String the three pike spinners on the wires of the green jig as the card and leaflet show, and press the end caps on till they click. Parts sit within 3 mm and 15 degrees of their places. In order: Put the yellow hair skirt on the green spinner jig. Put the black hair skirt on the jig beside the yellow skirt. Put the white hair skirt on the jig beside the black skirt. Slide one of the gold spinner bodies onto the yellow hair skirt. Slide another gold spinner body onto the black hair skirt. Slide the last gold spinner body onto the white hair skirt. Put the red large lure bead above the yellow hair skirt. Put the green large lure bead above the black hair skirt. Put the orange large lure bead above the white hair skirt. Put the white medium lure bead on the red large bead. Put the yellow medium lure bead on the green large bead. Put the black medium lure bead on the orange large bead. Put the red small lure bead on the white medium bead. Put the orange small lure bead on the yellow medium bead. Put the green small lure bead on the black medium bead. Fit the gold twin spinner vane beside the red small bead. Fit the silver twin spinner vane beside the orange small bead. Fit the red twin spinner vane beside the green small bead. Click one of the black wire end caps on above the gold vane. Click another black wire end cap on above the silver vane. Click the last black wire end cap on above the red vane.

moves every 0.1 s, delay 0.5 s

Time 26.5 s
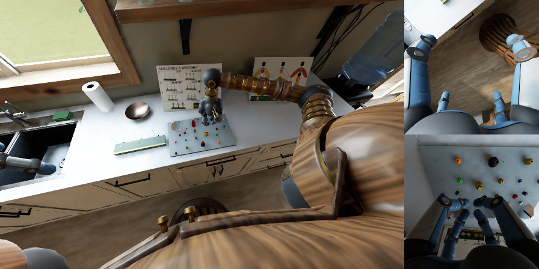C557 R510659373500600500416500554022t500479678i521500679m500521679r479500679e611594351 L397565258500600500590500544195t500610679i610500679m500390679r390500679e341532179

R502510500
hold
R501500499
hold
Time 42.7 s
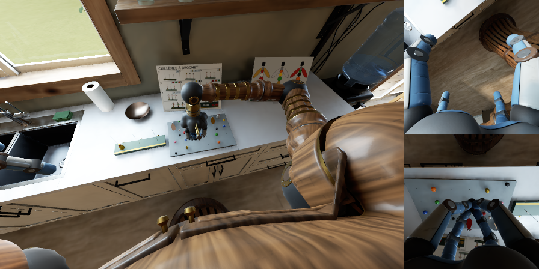C557 R486652347500600500416500554009t500487679i514500679m500516679r485500678e585594363 L397565258500600500590500544195t500610679i610500679m500390679r390500679e341532179

R453483500
R453484499
R453485499
R453486499e455488496
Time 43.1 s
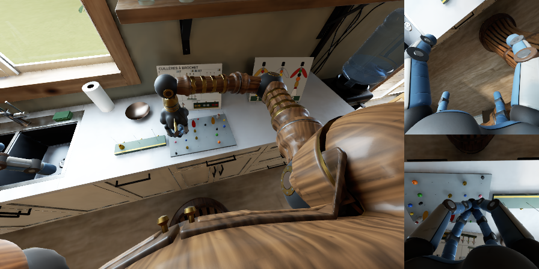C557 R465645347501600499416501554009t500487679i514500679m500516679r485500678e563585369 L397565258500600500590500544195t500610679i610500679m500390679r390500679e341532179

R454487500e456485494
R456488500
R460491499
R465495499
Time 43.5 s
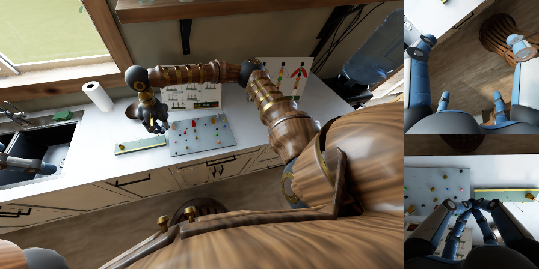C557 R443638347501600499416501554009t500487679i514500679m500516679r485500678e541578370 L398565258500600500590500544195t500610679i610500679m500390679r390500679e341532179

R470498500
R477503500m501487493
R485508500
R492510500e491502496
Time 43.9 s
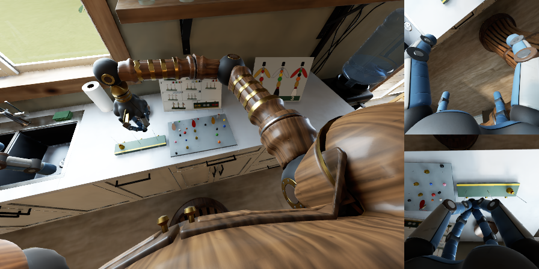C557 R420633347501600499416502554009t500487679i514500679m500516679r485500678e522573366 L398565258500600500590500544195t500610679i610500679m500390679r390500679e342532179

R498508500
R501505500
hold
hold
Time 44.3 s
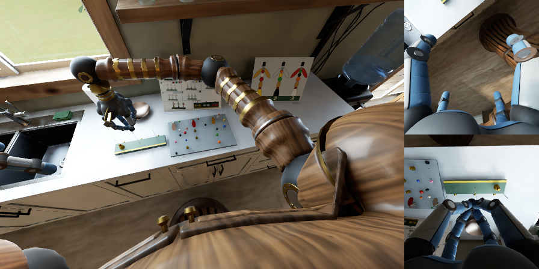C557 R409633347501600499416501554009t500488679i514500679m500516679r485500678e511573362 L398565258500600500590500544195t500610679i610500679m500390679r390500679e342532179

hold
R502503498
R502507497
R502509498
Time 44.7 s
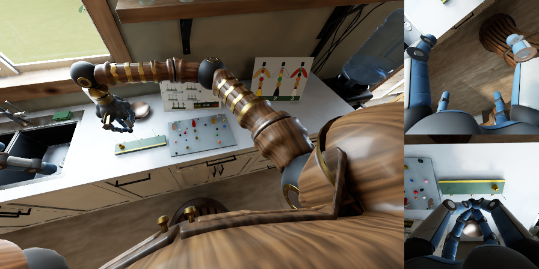C557 R408637348500600500416501554009t500488679i514500679m500516679r485500678e511574362 L398565258500600500590500544195t500610679i610500679m500390679r390500679e342532179

R502511499
R502518499
R502526499e500512498
R501536500e498517496
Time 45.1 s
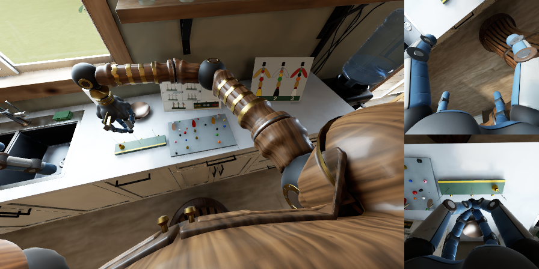C557 R408638347500600500416500554009t500488679i514500679m500516679r485500678e511575362 L398565258500600500590500544195t500610679i610500679m500390679r390500679e342532179

R501543500e498522495
R501544499e498524494
R502539499e498522494
R502528499e499513496
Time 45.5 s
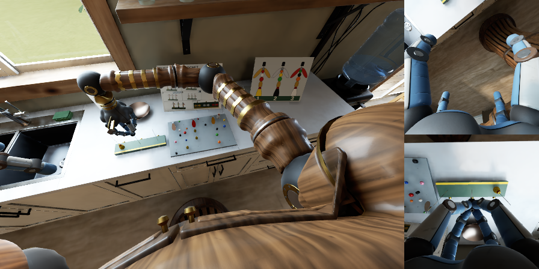C557 R408647347500600500416500554009t500488679i514500679m500516679r485500678e511579361 L398565258500600500590500544195t500610679i610500679m500390679r390500679e342532179

R502517499e499509497
R502507499
hold
Rt500508496i488499494m501486492r511501494
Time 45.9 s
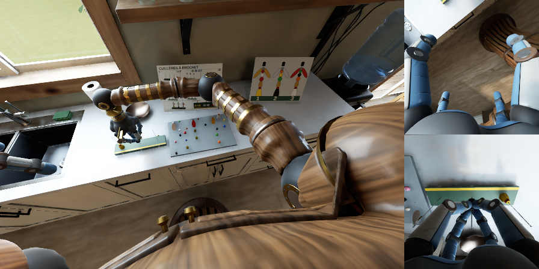C557 R408666347501600499416501554009t500488679i514500679m500516679r485500678e511589359 L398565258500600500590500544195t500610679i610500679m500390679r390500679e342532179

hold
hold
Rt500504498i494500497m501493497r505500498
Rt500500499i500501500m500500501r500499500
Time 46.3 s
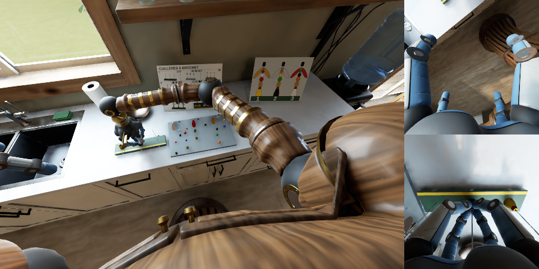C557 R408671347500600500416500554009t500488679i514500679m500516679r485500678e511592359 L398565258500600500590500544195t500610679i610500679m500390679r390500679e342532179

Rt500499500i501500500m500501500r499500500
Rt500499500i502500500m500502500r498500500
Rt500498500i502500499m500502499r498500499
Rt500497499i503500499m500503499r497500499
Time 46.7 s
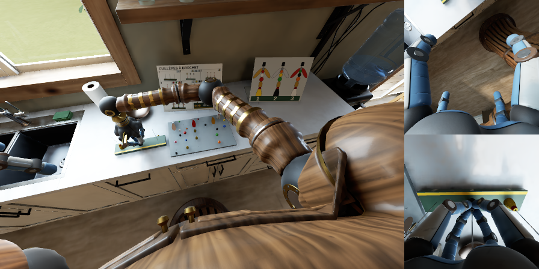C557 R408671347500600500416500554009t500487679i514500679m500516679r485500678e511592359 L398565258500600500590500544195t500610679i610500679m500390679r390500679e342532179

Rt500492500i506500500m500506500r494500500
Rt500494500i505500500m500504500r496500501
Rm500502500r498500501
Ri501500500m500499500
R501493499m500499500
R501483499
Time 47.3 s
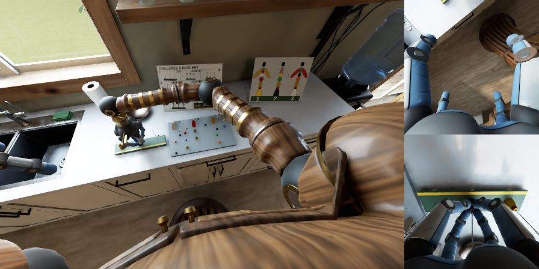C557 R408671347500600500416500554016t500484679i517500678m500519679r482500678e511592359 L398565258500600500590500544195t500610679i610500679m500390679r390500679e342532179

R501471500
R502460500e497479504
R502455499e498474505
R502455499
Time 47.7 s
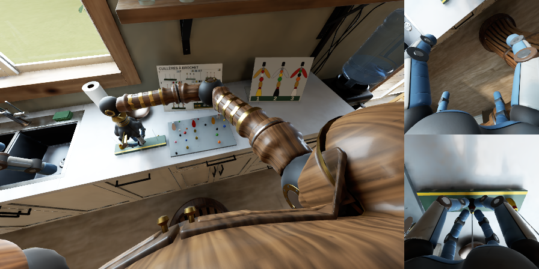C557 R408671347500600500416500554024t500478679i521500679m500522679r479500679e511591359 L398565258500600500590500544195t500610679i610500679m500390679r390500679e342532179

R507463502
R516472507
R528483512
R540492517500499500500e534498512
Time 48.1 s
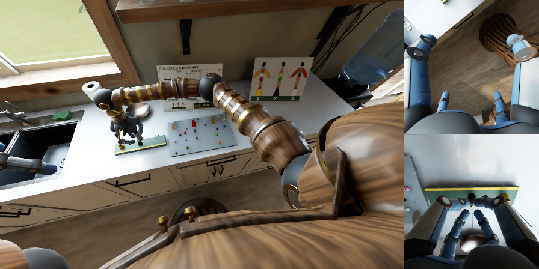C557 R408657347500600500416500554023t500478679i521500679m500521679r479500679e512583361 L398565258500600500590500544195t500610679i610500679m500390679r390500679e342532179

R548498521500498500500e543499513
R550500522e545501511
R550501522499499499500e544504508
R550502522e545503506
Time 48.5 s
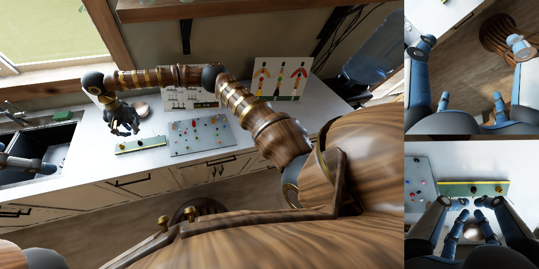C557 R413642349500600500416500554023t500478679i521500679m500521679r479500679e518578364 L398565258500600500590500544195t500610679i610500679m500390679r390500679e342532180

R550503522500499499500e546502504
R550503522500498499500e546504501
R550504522e545503499
R550505522500499499500e545503497
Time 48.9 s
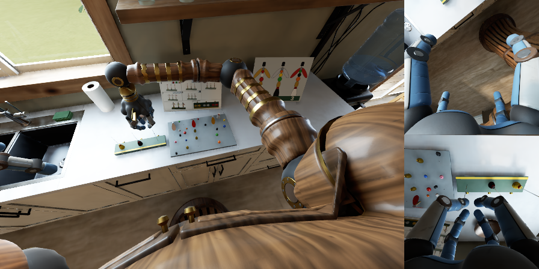C557 R433641359499600500415499552023t500478679i521500679m500521679r479500679e539578369 L398565258500600500590500544195t500610679i610500679m500390679r390500679e341532179

R549506522e544503495
R549506522500499500500e542502493
R549506522e542501491
R550506522500499499500
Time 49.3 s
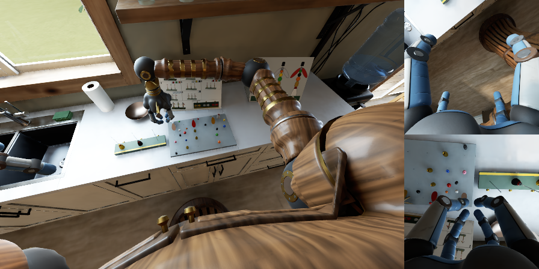C557 R454643369500600500413500550023t500478679i521500679m500521679r479500679e562580370 L398565258500600500590500544195t500610679i610500679m500390679r390500679e341532179

R550506522500498499500
R549506522
R549506522500499500500e537500485
R549506522e534498485
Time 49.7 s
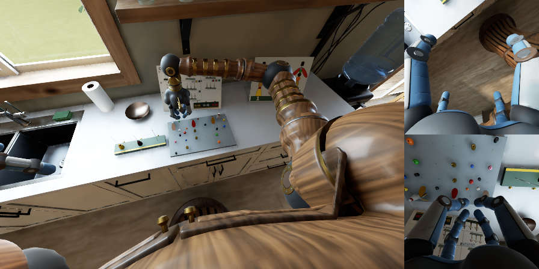C557 R476645379499600500413499549023t500478679i521500679m500521679r479500679e582580367 L398565258500600500590500544195t500610679i610500679m500390679r390500679e341532179

R547505521500499499500e531499485
R543506518e526500486
R538506516e522501487
R532507514500499500500e517502489
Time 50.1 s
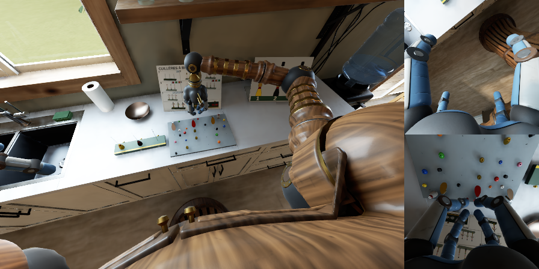C557 R497648389500600500412500547023t500478679i521500679m500521679r479500679e600582360 L397565258500600500590500544195t500610679i610500679m500390679r390500679e341532179

R526508511e512502492
R520509508
R513509505501500499500
R507508502
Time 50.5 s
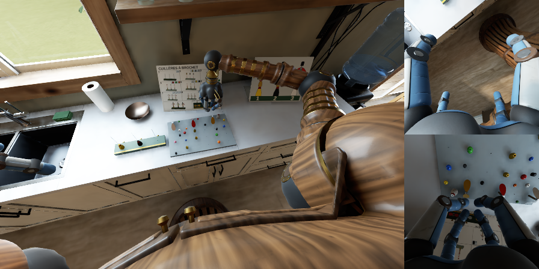C557 R517651398500600500411500545023t500478679i521500679m500521679r479500679e613582353 L397565258500600500590500544195t500610679i610500679m500390679r390500679e341532179

R502506500
hold
hold
hold
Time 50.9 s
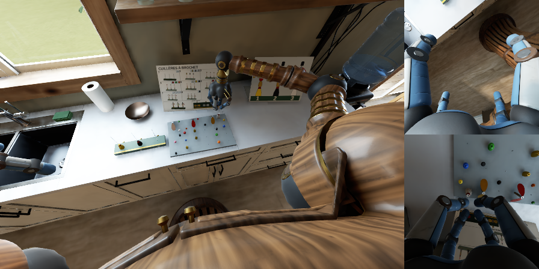C557 R527655403500600499410500545023t500478679i521500679m500521679r479500679e617583350 L397565258500600500590500544195t500610679i610500679m500390679r390500679e341532179

hold
hold
R500499498
hold
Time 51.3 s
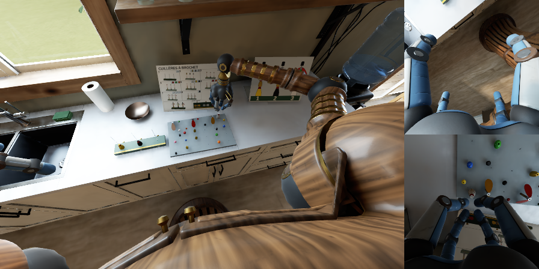C557 R528658404500600500410500544023t500478679i521500679m500521679r479500679e617584350 L397565258500600500590500544195t500610679i610500679m500390679r390500679e341532179

hold
R500500499
hold
R501501499
R502509498
R502520497
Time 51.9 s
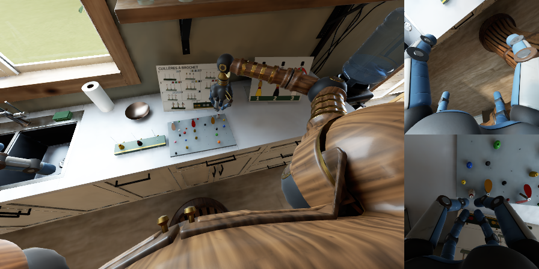C557 R528658403500600500410500544023t500478679i521500679m500521679r479500679e617584350 L397565258500600500590500544195t500610679i610500679m500390679r390500679e341532179

R502527497
R502528498e498514497
R501523499e498510498
R501516499e498507499
R500508499
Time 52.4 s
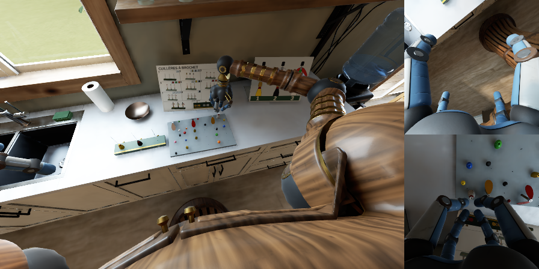C557 R528662403500600500410500544023t500478679i521500679m500521679r479500679e617587349 L397565258500600500590500544195t500610679i610500679m500390679r390500679e341532179

hold
hold
hold
R501499499
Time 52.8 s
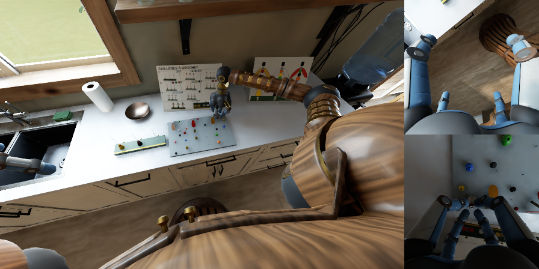C557 R529673403500600500410500544023t500478679i521500679m500521679r479500679e617592348 L397565258500600500590500544195t500610679i610500679m500390679r390500679e341532179

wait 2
Rt500506500i495500500m500495500r505500500
hold
Rt500506500i495500500m500495500r505500500
Rt500506500i495500500m500494500r506500500
Rt500506500i495500500m500495500r505500500
Rt500501499i499500499m500499499r503500499
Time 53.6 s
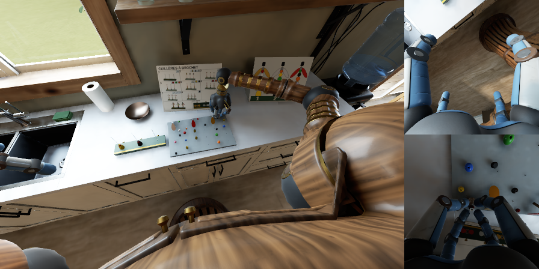C557 R529674403500600500410500544023t500478679i521500679m500521679r479500679e617592348 L397565258500600500590500544195t500610679i610500679m500390679r390500679e341532179

Rt500504497i495500497m500494496r505500497
Rt500507495i490500494m500489493r509500494
Rt500510494i487500492m500486492r512500492
Ri488500493m500487493r512500493
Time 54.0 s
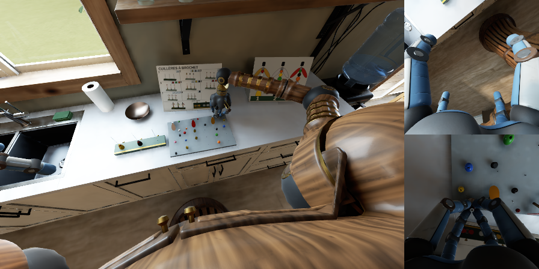C557 R529673403500600500410500544011t500485680i516500680m500516680r485500680e617592348 L397565258500600500590500544195t500610679i610500679m500390679r390500679e341532179

R501497499t500509495
R501492499r511500494
R501486499
R500481499
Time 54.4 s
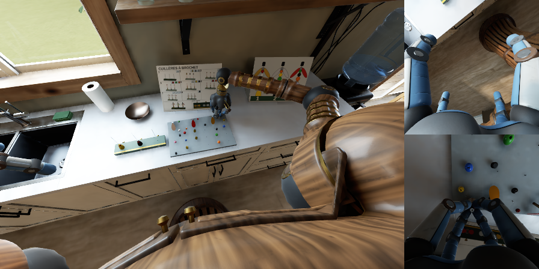C557 R529674403500600500410500544010t500486679i515500679m500516679r486500679e617592348 L397565258500600500590500544195t500610679i610500679m500390679r390500679e341532179

R498475498
R494469496e498484506
R484470491e493485509
R472477485e484491513
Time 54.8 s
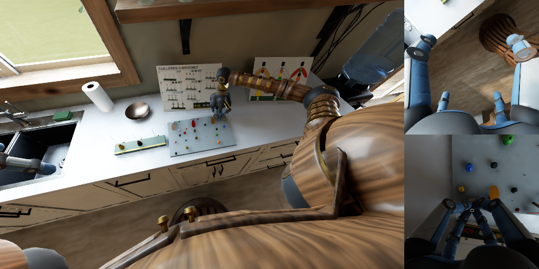C557 R529671402500600500410500544009t500487679i515500678m500515679r486500678e617591348 L397565258500600500590500544195t500610679i610500679m500390679r390500679e341532179

R463484480e477495516
R458486478e473496517
R456487476e471497517
R456487476e468497517
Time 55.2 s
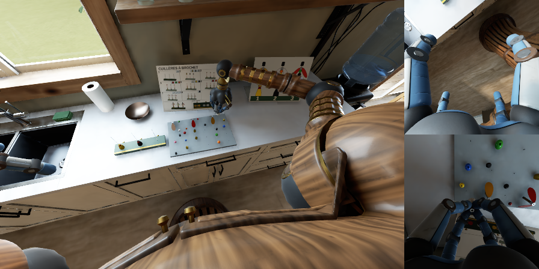C557 R526660401500600500410500545009t500487679i515500678m500515679r486500679e616585350 L397565258500600500590500544195t500610679i610500679m500390679r390500679e340532179

R456487477e465497517
R457486477e463497516
R457487476e464498514
R457487477e462497513
